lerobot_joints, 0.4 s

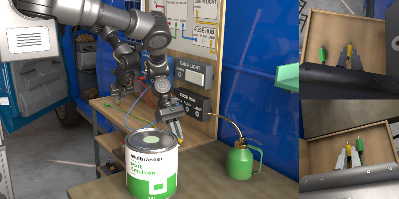R joints 76 3 -135 65 -75 -8 71, 519 -285 857, 0 -57 -82, -100 0 0, 12. L joints 76 -5 -140 65 -73 -6 72, 518 233 856, 7 57 -82, 99 -12 0, 13. Torso joints 890. Base. Camera -139 -1157 1387, 49 81 -33, 85 -52 -1
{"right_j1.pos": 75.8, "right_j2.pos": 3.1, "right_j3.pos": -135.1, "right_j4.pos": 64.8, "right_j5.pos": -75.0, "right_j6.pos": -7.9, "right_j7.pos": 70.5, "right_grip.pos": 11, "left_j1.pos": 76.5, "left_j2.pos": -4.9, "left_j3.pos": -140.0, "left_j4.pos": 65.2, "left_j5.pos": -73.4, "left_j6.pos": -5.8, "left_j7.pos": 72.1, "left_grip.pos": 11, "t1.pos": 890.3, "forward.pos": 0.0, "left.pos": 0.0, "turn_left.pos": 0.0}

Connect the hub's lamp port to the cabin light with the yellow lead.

{"right_j1.pos": 78.0, "right_j2.pos": 4.5, "right_j3.pos": -133.9, "right_j4.pos": 70.5, "right_j5.pos": -76.9, "right_j6.pos": -9.0, "right_j7.pos": 72.9, "right_grip.pos": 0, "left_j1.pos": 78.9, "left_j2.pos": -3.5, "left_j3.pos": -138.3, "left_j4.pos": 71.0, "left_j5.pos": -75.0, "left_j6.pos": -6.7, "left_j7.pos": 74.8, "left_grip.pos": 0, "t1.pos": 890.4, "forward.pos": 0.2, "left.pos": 0.0, "turn_left.pos": 0.0}
